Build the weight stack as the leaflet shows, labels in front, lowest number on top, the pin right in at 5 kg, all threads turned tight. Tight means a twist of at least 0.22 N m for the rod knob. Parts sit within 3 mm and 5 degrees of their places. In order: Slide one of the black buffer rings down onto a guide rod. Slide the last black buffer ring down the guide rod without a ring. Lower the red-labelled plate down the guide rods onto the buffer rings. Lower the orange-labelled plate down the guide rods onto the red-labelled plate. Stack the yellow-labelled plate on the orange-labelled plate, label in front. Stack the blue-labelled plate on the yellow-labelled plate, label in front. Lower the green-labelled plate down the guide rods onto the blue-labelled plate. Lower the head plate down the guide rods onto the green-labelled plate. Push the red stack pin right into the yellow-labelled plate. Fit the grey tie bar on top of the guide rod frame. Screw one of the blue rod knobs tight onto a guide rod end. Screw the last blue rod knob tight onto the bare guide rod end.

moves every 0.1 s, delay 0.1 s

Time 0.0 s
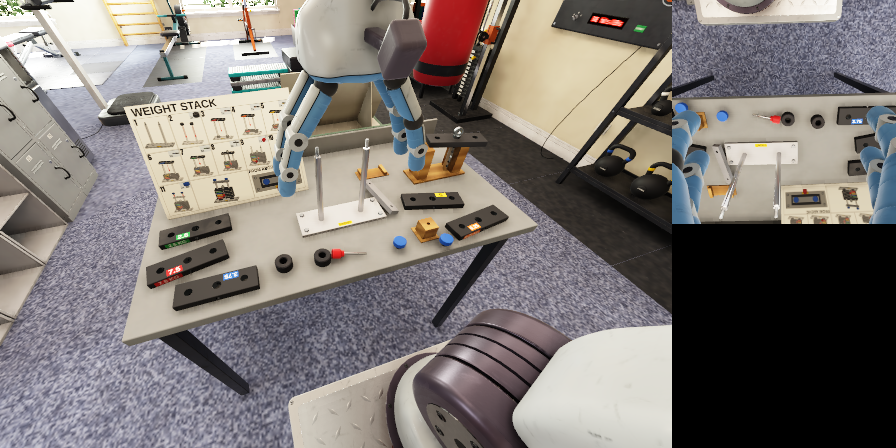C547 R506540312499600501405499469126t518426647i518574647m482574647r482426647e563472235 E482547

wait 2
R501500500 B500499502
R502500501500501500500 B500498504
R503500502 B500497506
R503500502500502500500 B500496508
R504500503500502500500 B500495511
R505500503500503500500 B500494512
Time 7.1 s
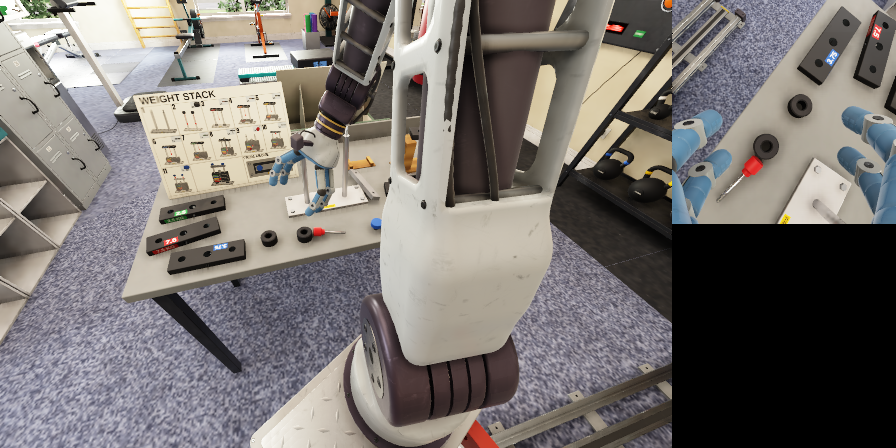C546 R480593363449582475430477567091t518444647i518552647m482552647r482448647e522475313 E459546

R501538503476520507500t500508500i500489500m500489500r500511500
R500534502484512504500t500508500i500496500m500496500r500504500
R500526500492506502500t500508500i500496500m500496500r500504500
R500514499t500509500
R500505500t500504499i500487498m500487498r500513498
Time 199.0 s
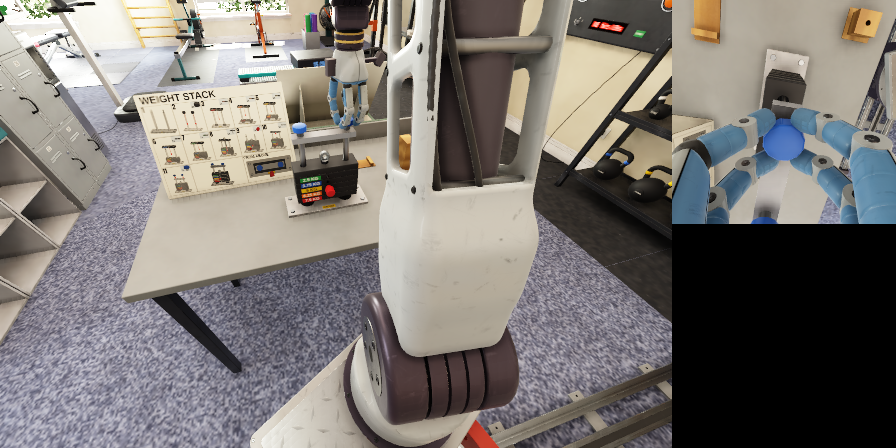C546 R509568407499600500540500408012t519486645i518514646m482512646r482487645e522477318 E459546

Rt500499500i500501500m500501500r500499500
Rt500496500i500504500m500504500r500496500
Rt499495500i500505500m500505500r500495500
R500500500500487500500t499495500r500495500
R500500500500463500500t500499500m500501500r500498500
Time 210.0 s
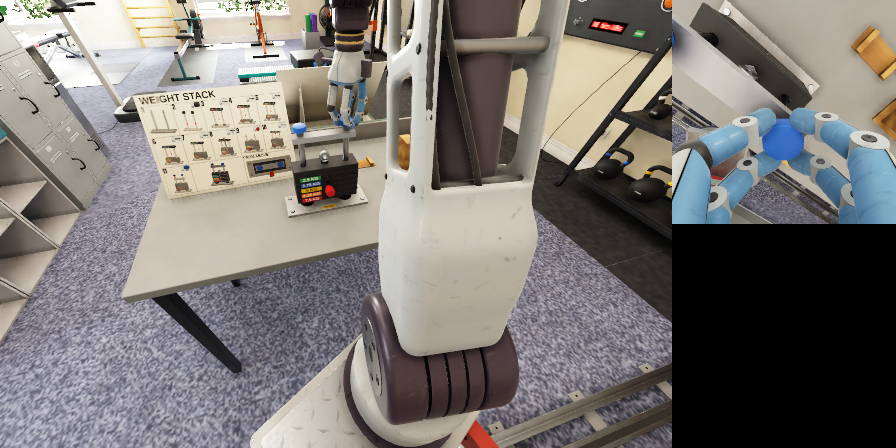C546 R510569407500600499563500578010t519487645i518513646m482510645r482489645e522477318 E459546

R499500500501563500500t499507497i500488495m500491496r500509496
R499500500500562500500t500508497i500486494m500489495r500511495
R499500500500562500500i500485494m500488495
R498500500500562499500
R499500500500562499500m500489495
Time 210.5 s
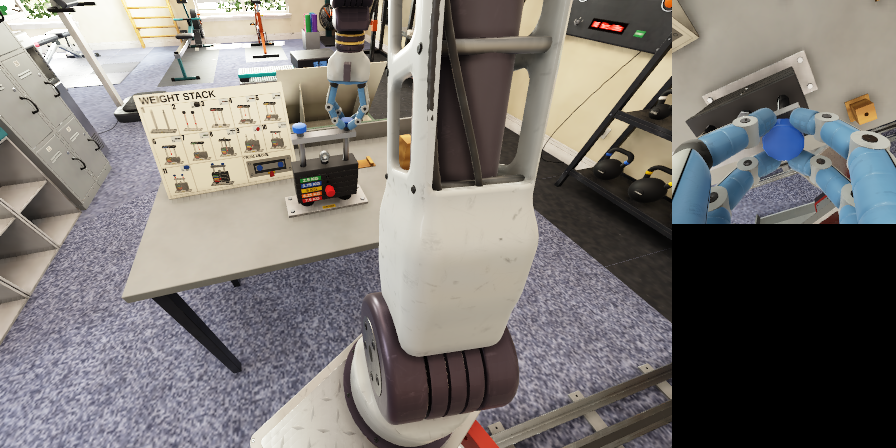C546 R509569407499600500597501478010t519487645i518513646m482510645r482490645e522477318 E459546

R499500501500562499500t499506498i500488495m500491496r500509496
R499500501500562499500t499500499i500497498m500500499r500500499
R499500501500547500500t499494501i500506500m500508501r500492501
R499500500500523500500t499492502i500508501m500510502r500490502
Rt499492501i500508501m500511502r500489502
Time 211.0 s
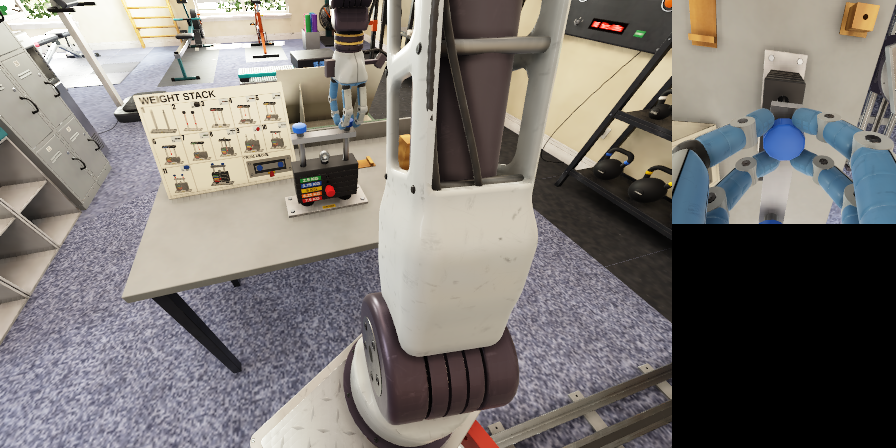C546 R509569407500600500537500407016t519484646i518516646m482514645r482486645e522477318 E459546

R500500500t500496500m500507501
Rt500499500i500502500m500502500r500498500
Rt500501500
R500500500500494500500i500499500
R500500500500472500500
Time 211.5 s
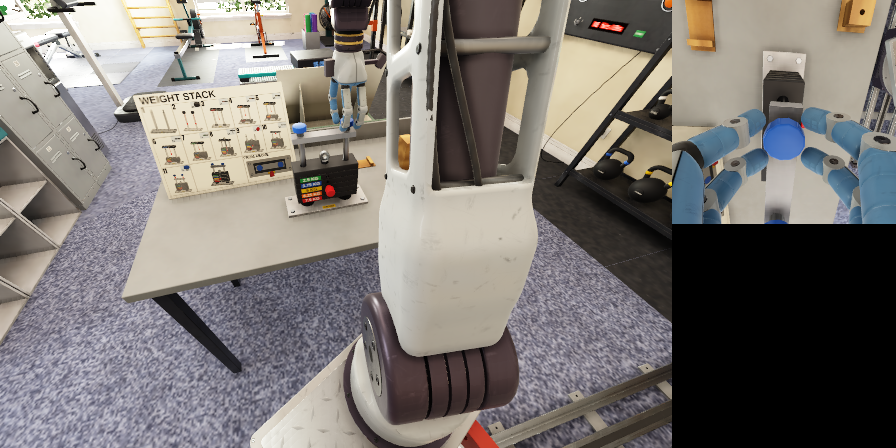C546 R509569407500600500536500407027t518479647i518522647m482522647r482478647e522477318 E459546

R500500500500451501500
R500500500500440501500
R501500500500438501500
R500500500500437501500
R500500500500438501500
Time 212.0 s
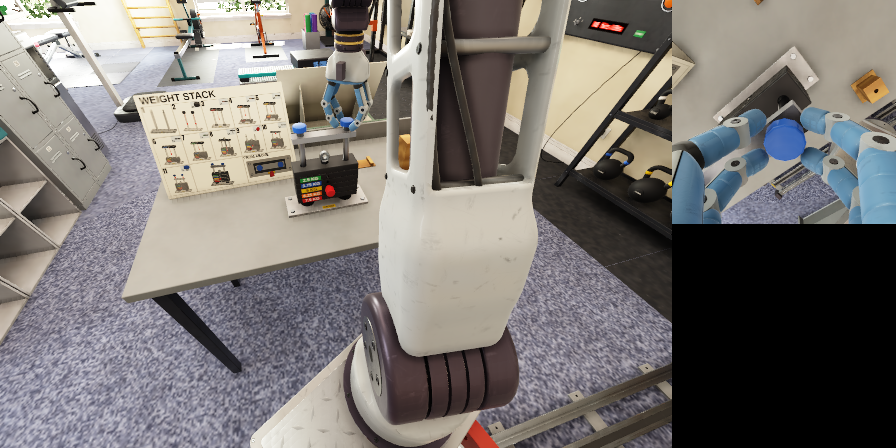C546 R509569407500600500596500472026t518479647i518521647m482522647r482479646e522477318 E459546

R500500500500438500500
R501500500500437500500
R501500500500437501500
R500500500500438501500
R500500500500438501500
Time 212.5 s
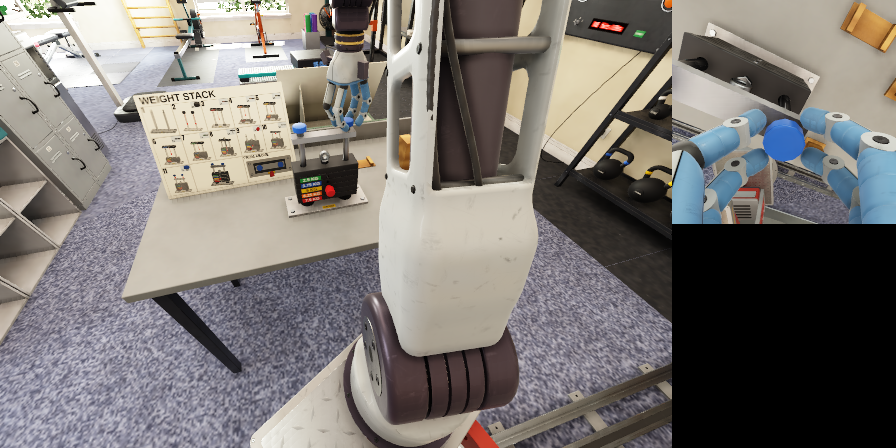C546 R509569407500600500567500575026t518479647i518521647m482522647r482479646e522477318 E459546

R500500500499438500500
R500500501499438500500
R499500501500437501500
R500500500500437501500
R500500500500438500500
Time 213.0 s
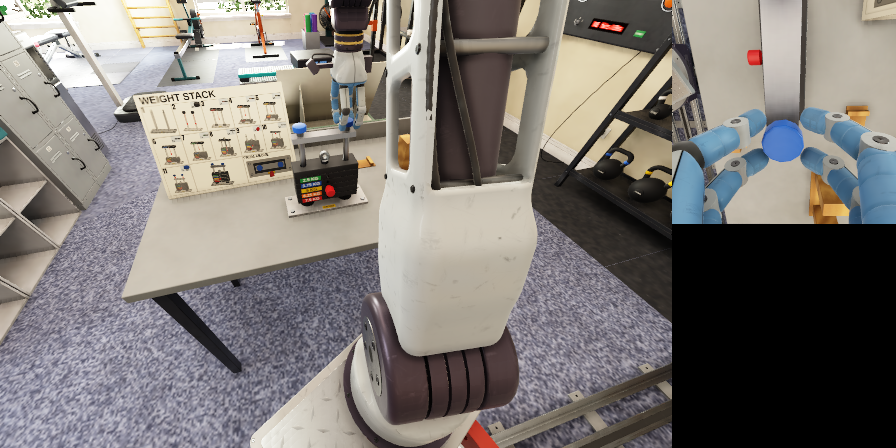C546 R509569408500600500462500592026t518479647i518521647m482522647r482479646e522477319 E459546

R500500500500438500500
R500500500499437501500
R500500500499437501500
R499500500500438500500
R499500500500438500500
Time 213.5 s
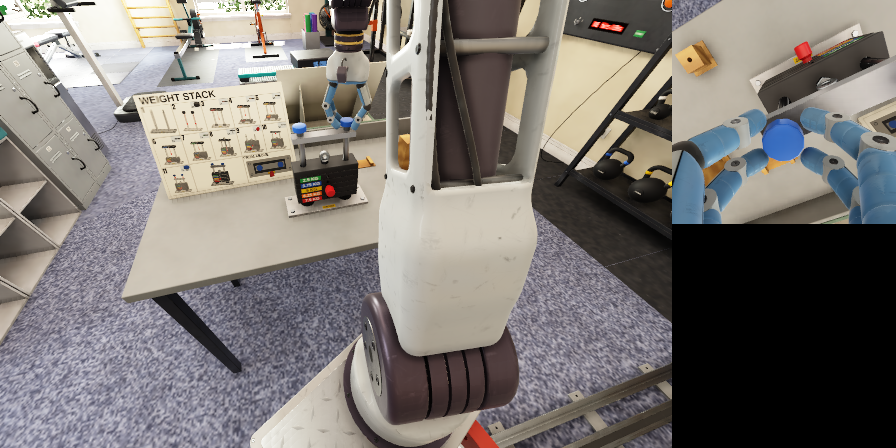C546 R509569408500600500400500505026t518479647i518521647m482522647r482479646e522477319 E459546

R499500500500438501500t500502500i500498500m500498500r500502500
R500500500499438501500i500497499m500497499
R500499499500437501500t500507498i500489497m500489497r500510497
R500501500500437500500t500502500i500498500m500498500r500502500
R500500499500443500500t500504499i500495499m500495499r500505499
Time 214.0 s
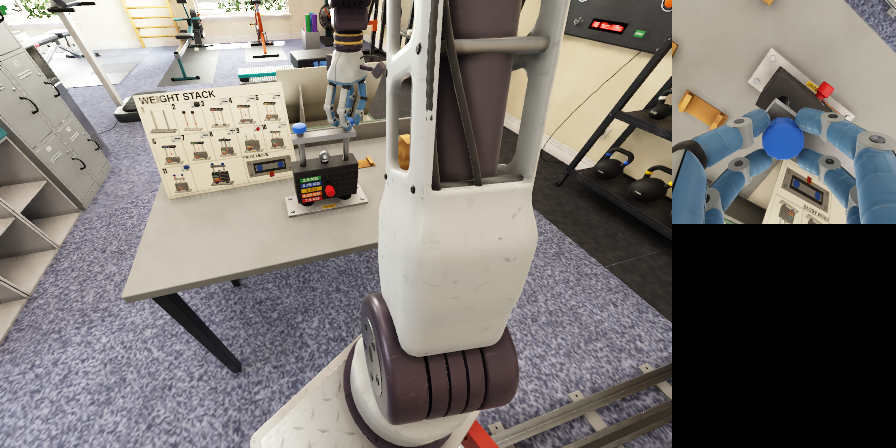C546 R509569407500600500452500412016t518483646i518515645m482516645r482484645e522477318 E459546

R500500500500465500500t500508497i500488495m500490496r500511496
R500500500t500514494i500479490m500481491r500520491
Ri500481491r500517492
R499499500500500500500t500506497i500490496m500493497r500508497
Rt500505498m500494498r500507497
Rt500506498i500489496m500493498r500508497
Rt499508496i500486494m500490496r500511495
Rt499510496i500484493m500488495r500513494
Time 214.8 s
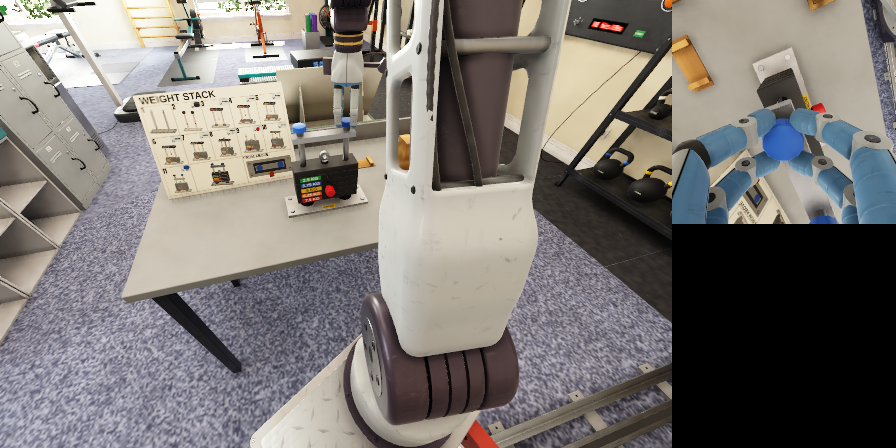C546 R509569407500600500492500400010t519486645i518513645m482511644r482489644e522477318 E459546

R500500501500506500500t499511495i500483492m500487494r500514494
R500500501500527500500
R500499501500549500500
R499499500501561500500
R500500500501563499500
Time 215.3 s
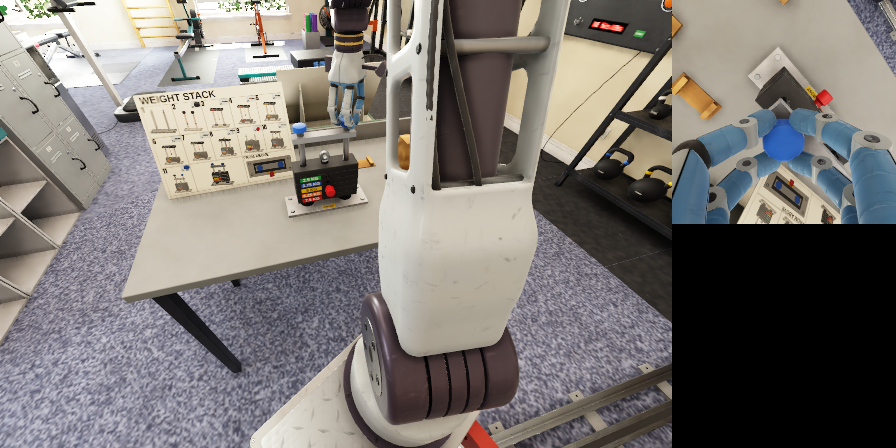C546 R509569407500600500448500415009t519487645i518512644m482510644r482489644e522477318 E459546

R500500500500563499500
R500499501500562500500
R500500500500562500500
R500500500500563499500
R500500500500563499500
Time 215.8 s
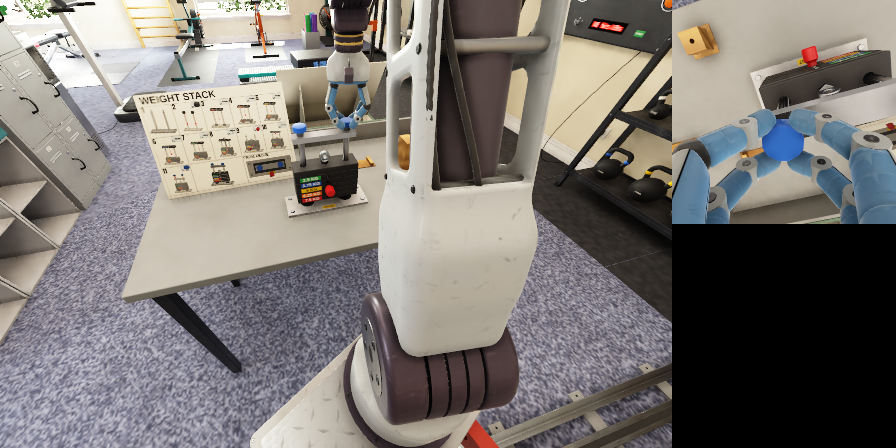C546 R509569408500600500400500510009t519487645i518512644m482510644r482489644e522477318 E459546

R500499500500562500500
R500499500500562500500
R500500500500563499500
R500500499500563499500
R500499499501562499500
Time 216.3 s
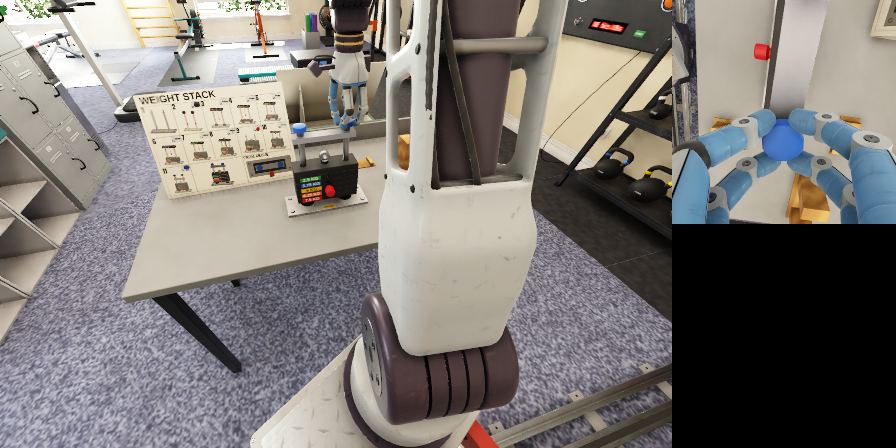C546 R509569408500600499466501594009t519487645i518512644m482510643r482489644e522477319 E459546

R500499499501562500500
R499500499500563500500t500513495i500482492m500485493r500516493
R499500500500563500500
R499500500500559499500
R500500500500480500500
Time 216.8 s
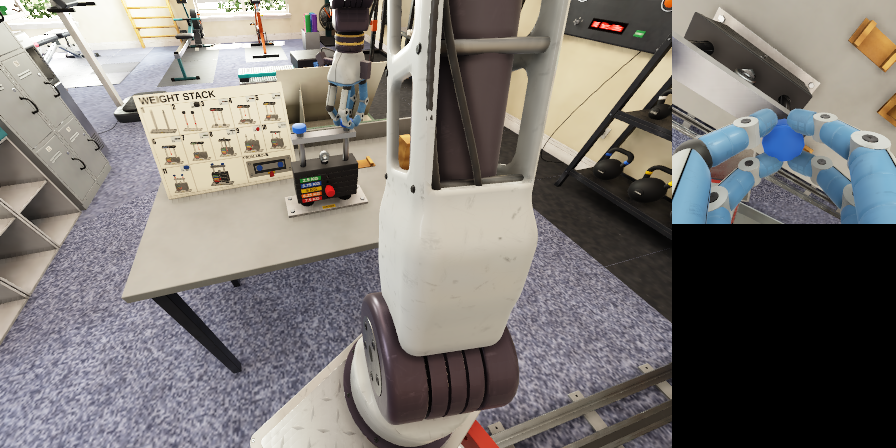C546 R509569407500600500569500573007t519488645i518510644m482510644r482492644e522477319 E459546

hold
hold
Rt498510496i500480492m500486494r500517492
hold
R498500500500505500500
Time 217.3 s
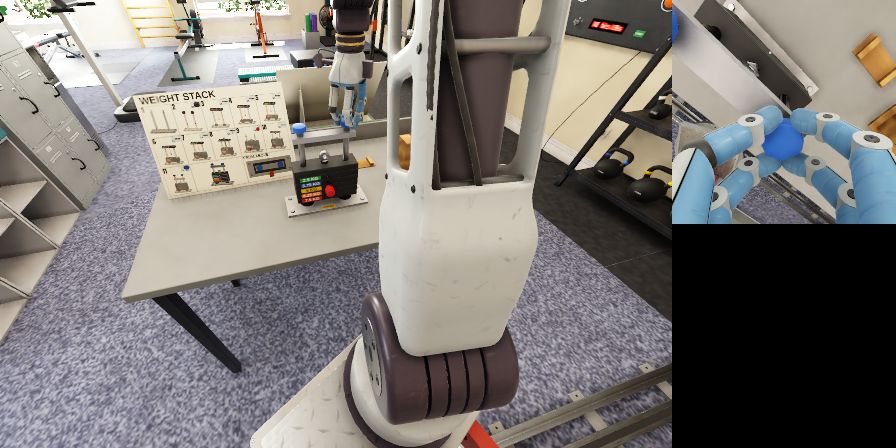C546 R510569407500600500547500588005t522492644i518513645m482505643r482491644e522477318 E459546

R498500500500517500500
R498500500500522500500
R499500500500514500500
Rt498513494i500479491m500485492r500516492
hold
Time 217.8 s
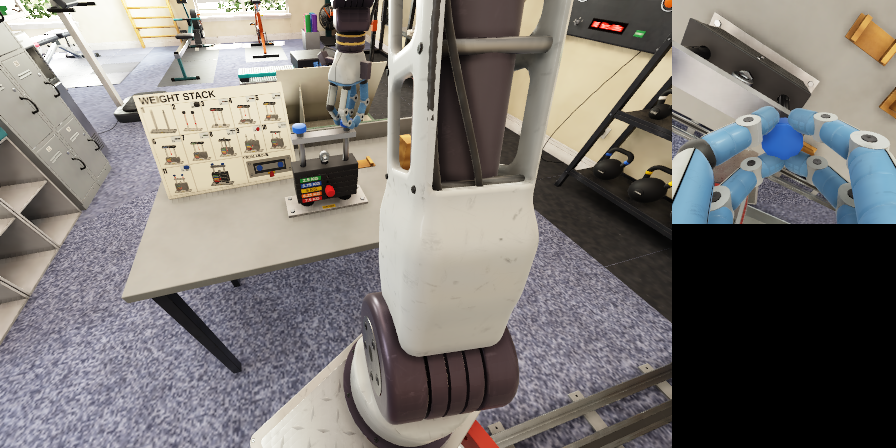C546 R510569407499600500566500575006t521489645i518511645m482507644r482493644e522477318 E459546

hold
R500500500500500500500
hold
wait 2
R500500500500500500500
hold
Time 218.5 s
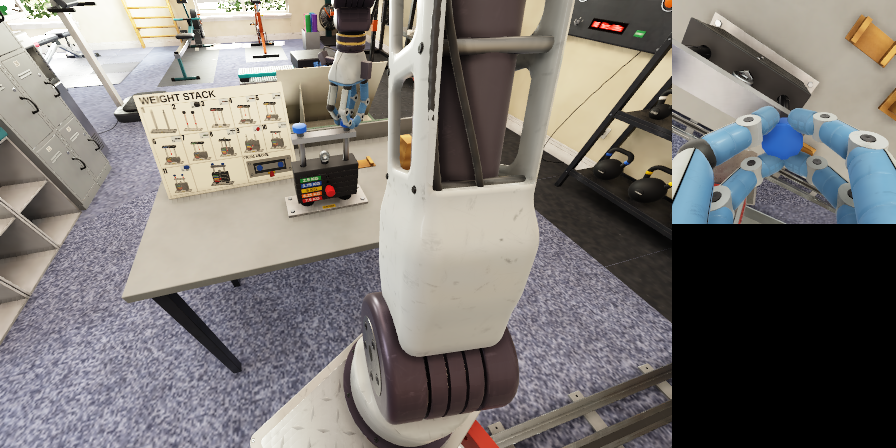C546 R510569407499600501565500576005t521489645i518511645m482507644r482493644e522477318 E459546

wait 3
Rt499507496i500487494m500492496r500509495
Rt499495500i500502499m500507501r500494500
Rt499487501i500513501m500517502r500484502
Rt498486502i500515502m500519503r500482503
Rt498487502i500514502m500515502r500481503
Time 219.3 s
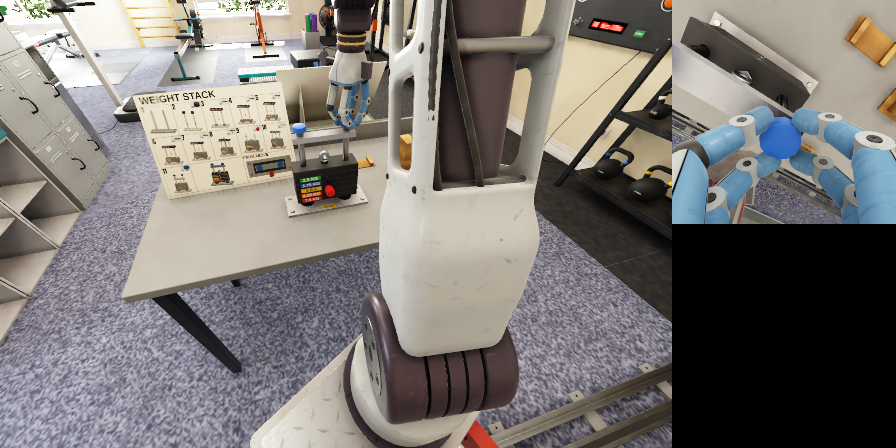C546 R510569407499600501564500576020t520481646i518517646m482516645r482485645e523477318 E459546

Rt498495501i500506501m500506501r500491501
Rt499500500i500501500r500498500
Rr500502500
hold
Ri500499500
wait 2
R499489500499502499500t500497500i500503500m500503500r500497500
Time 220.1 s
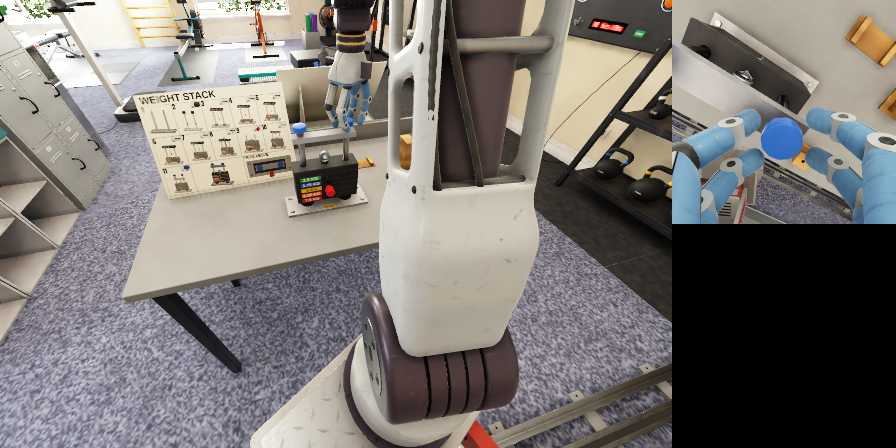C546 R510569407499600501565500576035t518475647i518525647m482525647r482475647e522477318 E459546

R499477499t500493500i500507500m500507500r500493500
R499468496t500490500i500510500m500510500r500490500
R500464492t500490500i500510500m500510500r500490500
R502464484r500493500
R503468477
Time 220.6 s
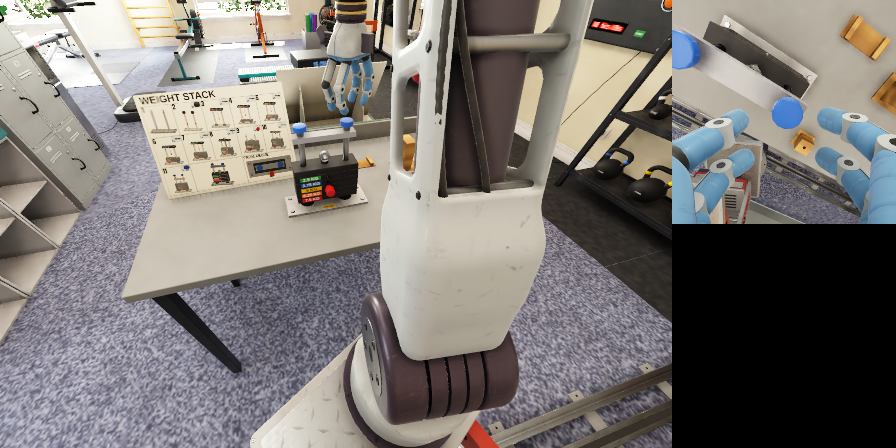C546 R510555405500600500566500575056t518464647i518535647m482536647r482465647e523475314 E459546

R504473472
R504477471
R503482475
R502487482
R501493491
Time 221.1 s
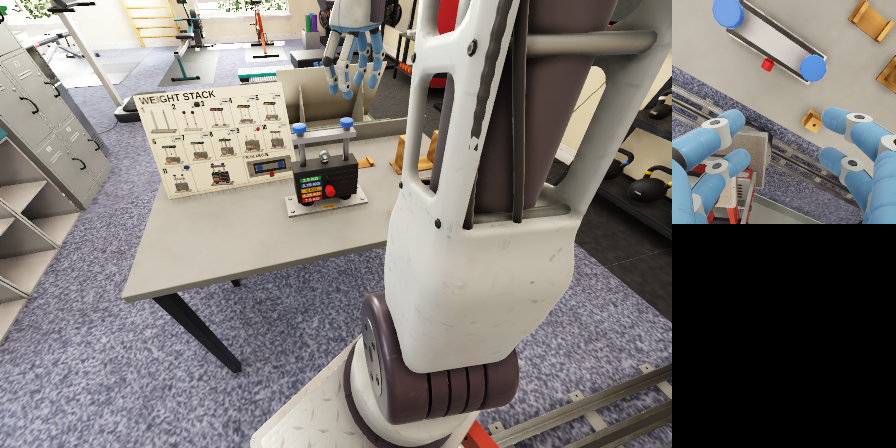C546 R512543392500600500566500575060t518462647i518538647m482538647r482463647e525470299 E459546

hold
hold
hold
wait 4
R500500499
hold
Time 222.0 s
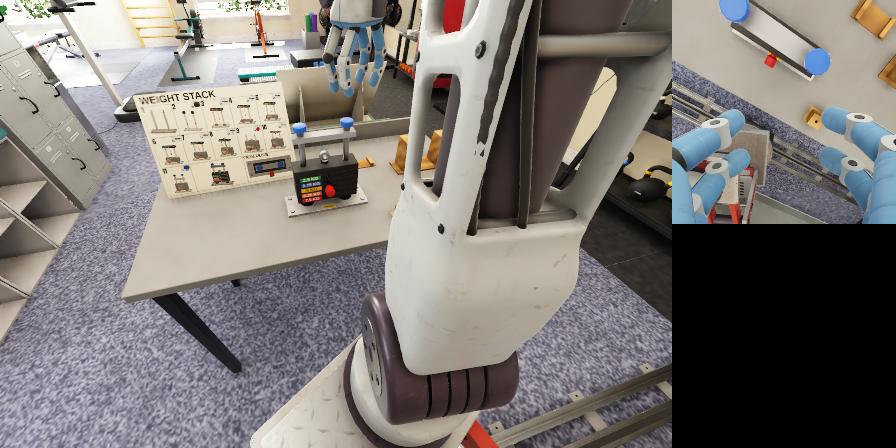C546 R512542390500600500566500575060t518462647i518538647m482538647r482463647e525470297 E459546

hold
hold
hold
hold
hold
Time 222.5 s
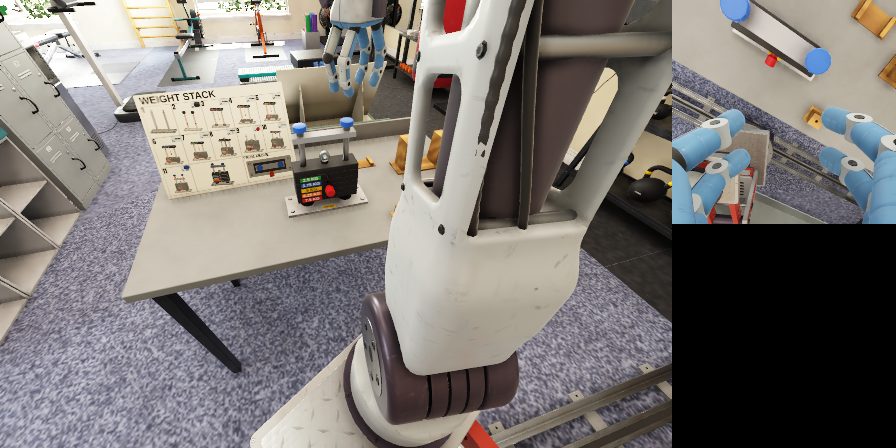C546 R512542390500600500566500575060t518462647i518538647m482538647r482463647e525470297 E459546

done
